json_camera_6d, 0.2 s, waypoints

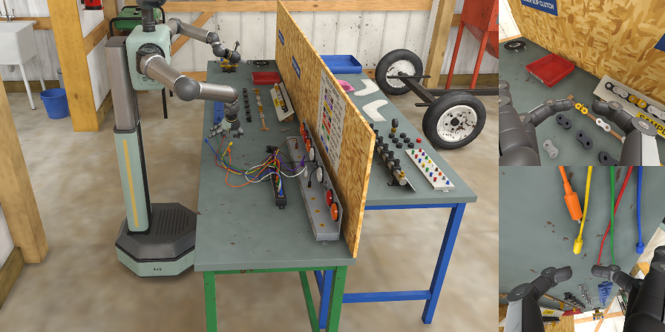R -99 -153 2313, -7 55 84, -99 -11 -1, 26, tips 0 -23 129, 23 102 129, 0 21 131, -23 100 131. L -19 -659 2849, 70 15 70, 61 38 -69, 25, tips 0 23 129, 23 -102 129, 0 -20 131, -23 -103 129. Base. Camera 1057, 0 -87 -49
{"right": {"position": [-0.099, -0.153, 2.313], "rotation": [-0.088, 0.831, -0.550, -0.994, -0.112, -0.009], "gripper": 0.026, "thumb": [0.000, -0.023, 0.129], "index": [0.023, 0.102, 0.129], "middle": [0.000, 0.021, 0.131], "ring": [-0.023, 0.100, 0.131]}, "left": {"position": [-0.019, -0.659, 2.849], "rotation": [0.368, -0.913, -0.177, 0.613, 0.382, -0.692], "gripper": 0.025, "thumb": [0.000, 0.023, 0.129], "index": [0.023, -0.102, 0.129], "middle": [0.000, -0.020, 0.131], "ring": [-0.023, -0.103, 0.129]}, "base": [0.000, 0.000, 0.000]}

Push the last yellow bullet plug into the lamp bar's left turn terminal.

{"right": {"position": [-0.101, -0.137, 2.316], "rotation": [-0.215, 0.819, -0.532, -0.977, -0.177, 0.122], "gripper": 0.025, "thumb": [0.000, -0.022, 0.128], "index": [0.023, 0.102, 0.129], "middle": [0.000, 0.021, 0.131], "ring": [-0.023, 0.103, 0.129]}, "left": {"position": [-0.020, -0.660, 2.848], "rotation": [0.368, -0.913, -0.176, 0.613, 0.381, -0.692], "gripper": 0.025, "thumb": [0.000, 0.023, 0.129], "index": [0.023, -0.102, 0.129], "middle": [0.000, -0.020, 0.130], "ring": [-0.023, -0.103, 0.129]}, "base": [0.000, 0.000, 0.000]}
